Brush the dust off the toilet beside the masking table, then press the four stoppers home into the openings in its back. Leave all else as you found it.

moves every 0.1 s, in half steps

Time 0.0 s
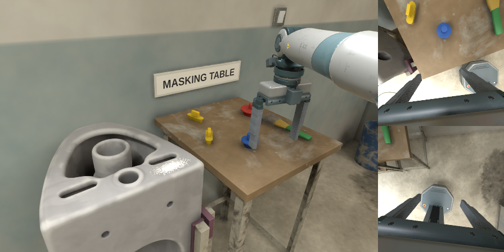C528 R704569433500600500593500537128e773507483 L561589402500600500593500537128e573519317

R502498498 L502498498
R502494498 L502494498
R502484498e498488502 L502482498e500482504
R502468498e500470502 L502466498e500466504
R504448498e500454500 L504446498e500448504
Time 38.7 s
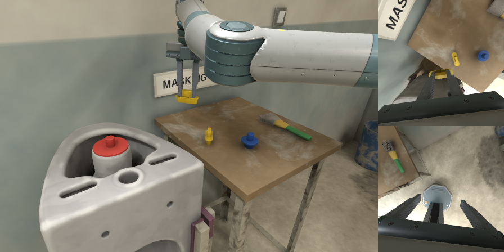C528 R689539440500600500600500505128e770477464 L498574446499600500598501481035e521521367

L469486343498446500500e508446362
L469490343500448498500e516448367
L469490343500448498500e524450367
L470490341500448498500e532450370
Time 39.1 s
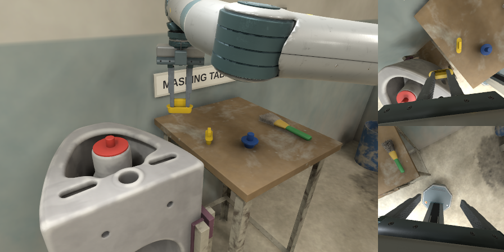C528 R689539440500600500600500505128e771478464 L493573422499600500600501510035e524512345

L470490341500446500500e535456380
L472490341500446500500e541462383
L469494343500446500500
L473508352500450500500
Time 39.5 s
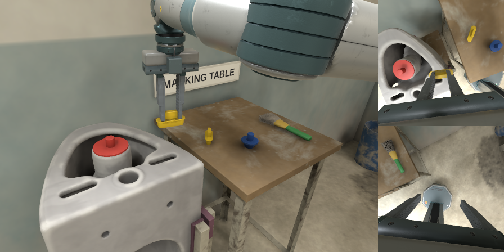C528 R689539440500600500600500505128e771478464 L488572398499600500593500537035e530506326

L474526366500456500500
L481544400498468500500
L489554435498478500500
L495544466
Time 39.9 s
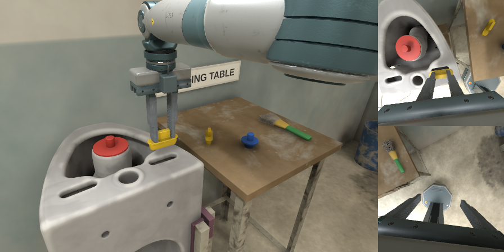C528 R689539440500600500600500505128e771478464 L485579383500600500585500553035e535504315

hold
hold
L502500496
hold
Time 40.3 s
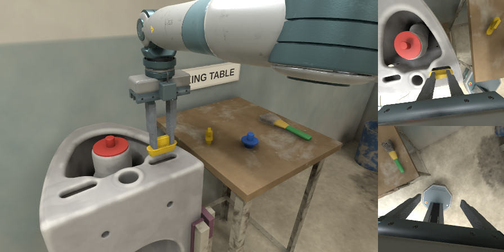C528 R689539440500600500600500505128e771478465 L485581382500600499584500554035e535504314

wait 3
L502498500
hold
hold
L502514498502500500500
L502530498
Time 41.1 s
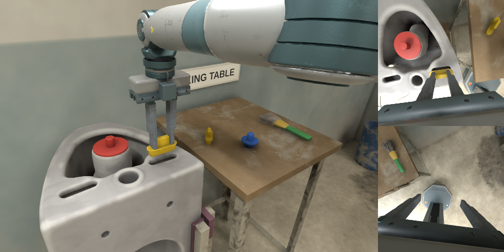C528 R689539440500600500600500505128e771478464 L485582382500600500584500554035e535504314

L502546498
L502550498e494520506
L502546498
L502540500
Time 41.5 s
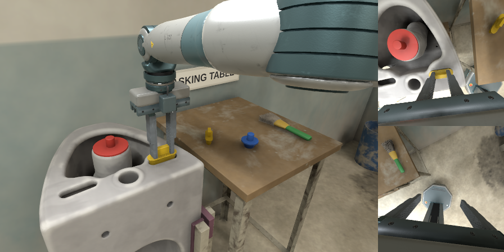C528 R689539440500600500600500505128e771478464 L485589382500600500584500554035e535506314

L502536498
L502538498
L502534498
hold
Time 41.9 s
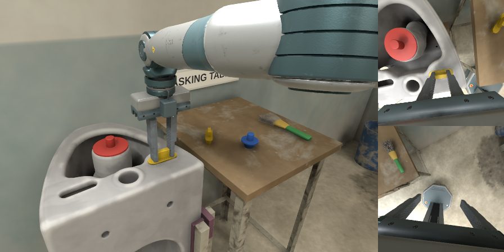C528 R690539440500600500600500505128e770478465 L485591382499600500584500554035e534507315

hold
hold
L502514498
L502500498
L502496498
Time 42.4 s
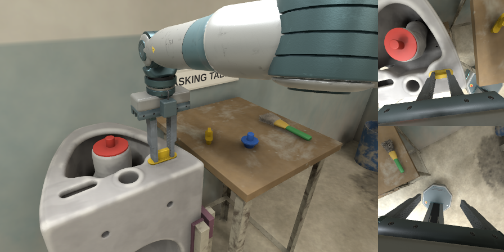C528 R690539440500600500600500505128e770478465 L485591382500600500584500554035e534507315

L502494498
hold
hold
hold
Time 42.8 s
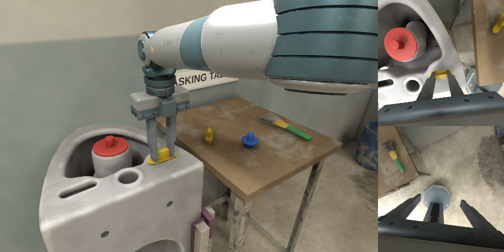C528 R689539440500600500600500505128e770478464 L485591382500600500584500554035e535507315

L502494500500502500524
hold
L502496498
hold
L502494496
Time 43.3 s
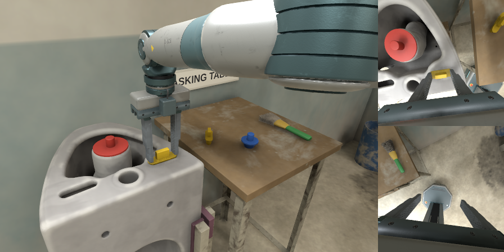C528 R689539440500600500600500505128e771478464 L485590382500600500584500553059e535506315

L504472498
L510444505
L531426520
L555422540502498500497e502488500
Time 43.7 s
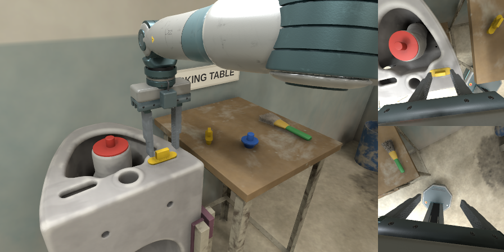C528 R689539440500600500600500505128e771478464 L486584383500600500584500554059e535505314

L584440562
L603464578
L616486589
L621498593500498498500
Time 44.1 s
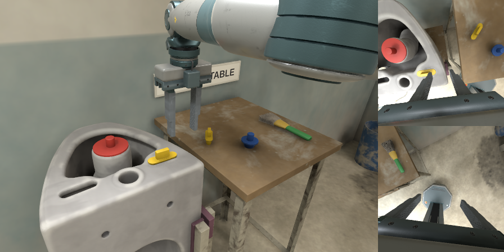C528 R689539440500600500600500505128e770478464 L499577394499600501584500554056e535503316

L623506595e472516558
L623508595500498498496
L623512595
L623514593500498500500
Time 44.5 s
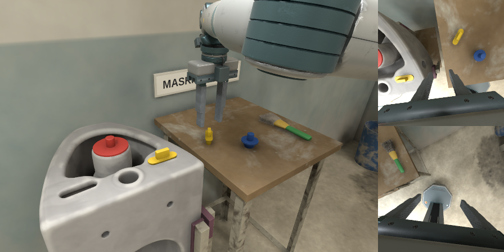C528 R689539440500600500600500505128e770478464 L518578409500600500583500555052e530505325

L623518593
L623522593
L621530593502498498500
L620538591502498498497
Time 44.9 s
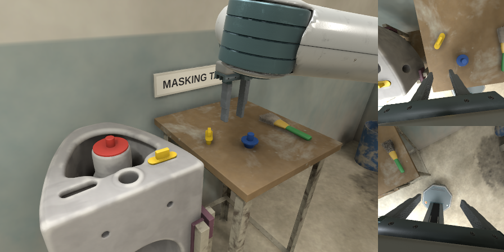C528 R689539440500600500600500505128e770478464 L536582424499600500583501556052e525510340

L614554585
L603566578
L578572558
L551568538
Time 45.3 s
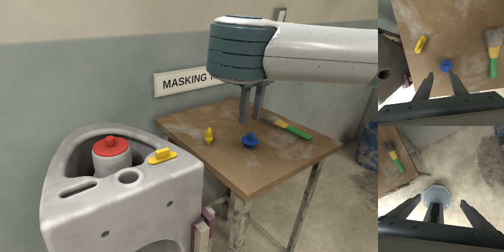C528 R689539440500600500600500505128e770478464 L552591437500600500582500557049e522518358

L529550518
hold
hold
hold
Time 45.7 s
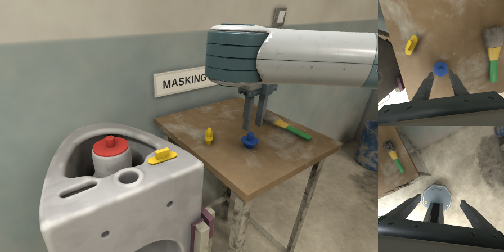C528 R689539440500600500600500505128e770477464 L555598439500600500582500557049e521521362

hold
hold
L500522498500498500500
L500548500
L500566500
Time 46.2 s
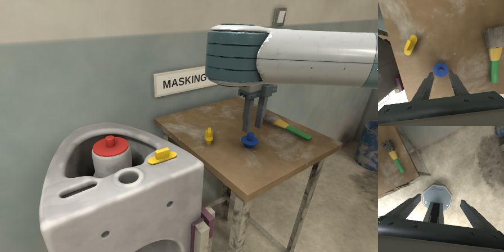C528 R689539440500600500600500505128e770478464 L555601440500600500582500557049e521521362

L500566500500498500500
L500546498
hold
hold
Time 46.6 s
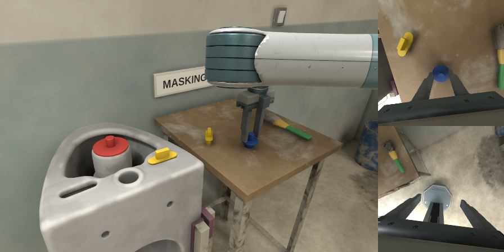C528 R689539440500600500600500505128e770478464 L555609440500600500582500558049e521523364

L502502498500500500460
L502500498500500500460
L502498500500500500463
hold
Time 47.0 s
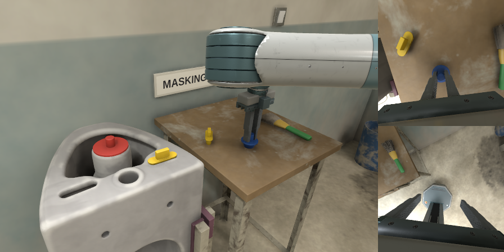C528 R689539440500600500600500505128e770478464 L555610440500600500582500558022e521523364

hold
L502498498
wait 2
L500472496
L496442494
L485406483
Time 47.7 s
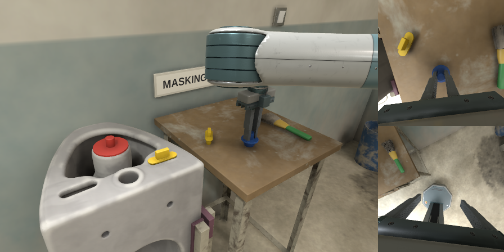C528 R689539440500600500600500505128e770478464 L555607440500600500582500558022e521522363

L470386470
L451382452e505462430
L434388437e510460415
L419404424
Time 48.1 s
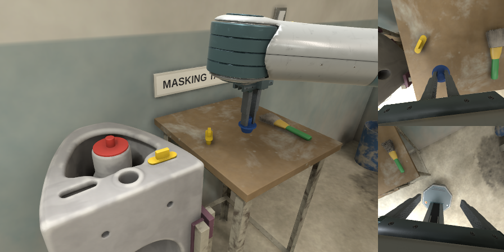C528 R689539440500600500600500505128e770478464 L548590434500600501582500558022e522516353

L410420415
L402436409
L397448406
L393458402e533464402
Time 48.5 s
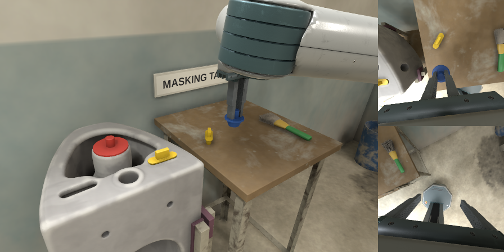C528 R689539440500600500600500505128e770478464 L534579421501600500582499558022e526509336

L391468400e533476412
L389476400
L389482398
L389486398
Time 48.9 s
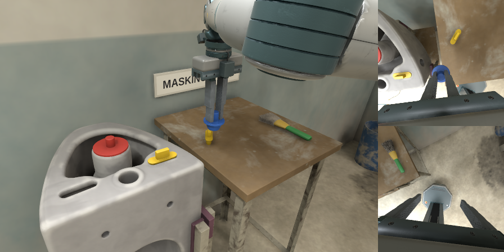C528 R689539440500600500600500505128e770478465 L517575406501600500582499558022e532505322

L389486398
L389488398
L389488398e521498461
L389488398e516504469
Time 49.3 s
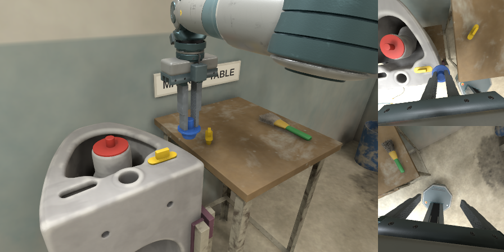C528 R689539440500600500600500505128e770478465 L499574390501600500582499558022e536502314

L389488398
L389488398
L391492400
L395504404
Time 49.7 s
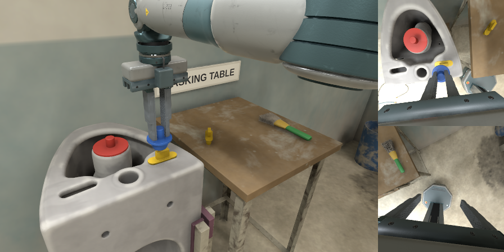C528 R689539440500600500600500505128e771478464 L482572375501600501582499558022e538503311

L404518413
L427536432498500504500
L453546454
L476538476
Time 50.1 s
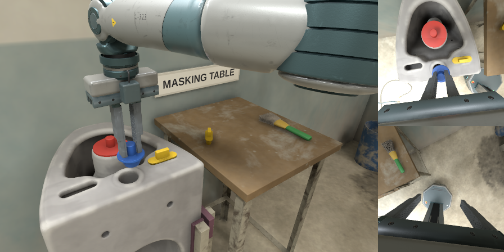C528 R689539440500600500600500505128e771478464 L469577363501600500582499558022e537505312

hold
L498508496
hold
hold
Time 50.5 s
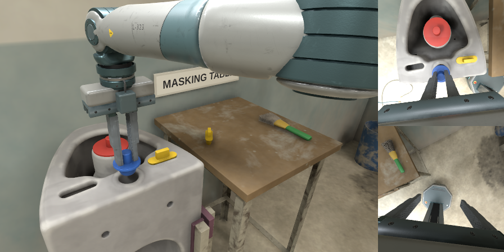C528 R689539440500600500600500505128e771478464 L468580362500600500582500558022e536506312

hold
L502504500498500498500
L500512500496500496500
L500524500
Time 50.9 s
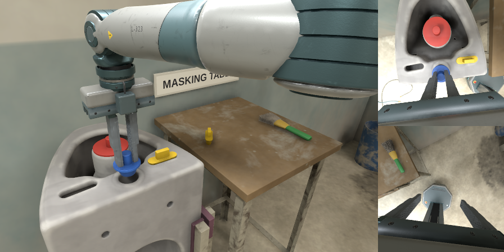C528 R689539440500600500600500505128e771478464 L468581363501600499582500558022e536507313

L502536500496500496500
L502542498
L502544498
L502540498
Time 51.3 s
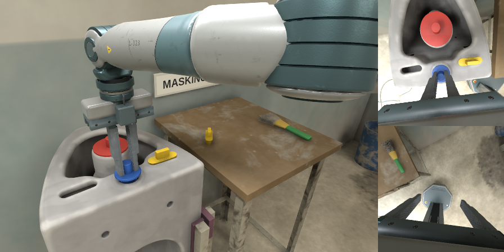C528 R689539440500600500600500505128e771478464 L467588363503600497582499558022e534508315

L502534498
L502530500
L502536500
L502538500
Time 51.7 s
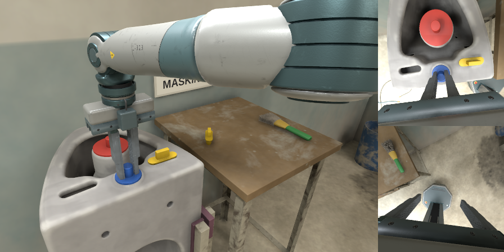C528 R690539440500600500600500505128e770478465 L468589362501600498581500558022e534509315

hold
hold
hold
L500516500
L500498500
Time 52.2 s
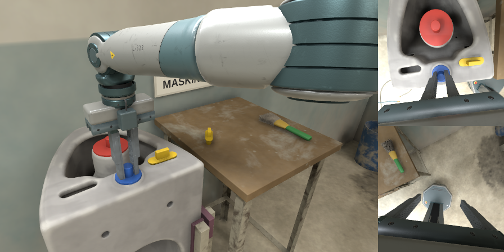C528 R690539440500600500600500505128e770478465 L468589362501600498581500558022e534510315

L500494500
hold
hold
hold
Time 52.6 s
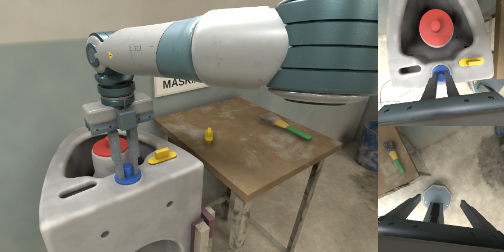C528 R689539440500600500600500505128e770478465 L468589362502600498582500558022e535509314

hold
hold
L502496498500500500500
hold
hold
hold
L502498498
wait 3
L502498498500500500524
